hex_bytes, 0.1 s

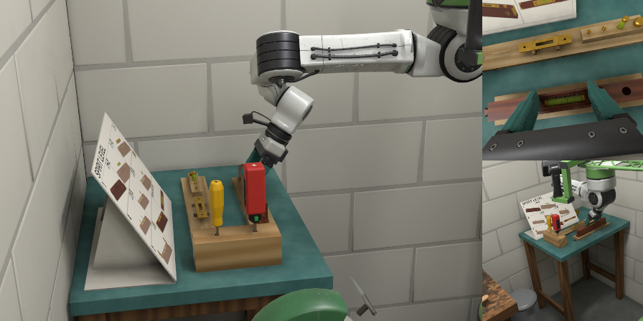R 5 668 1650, -55 83 -9, -16 0 99, 79. Base. Camera 1549, -1 35 94, 100 3 0

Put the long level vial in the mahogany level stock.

8008008008008008001A2800800800
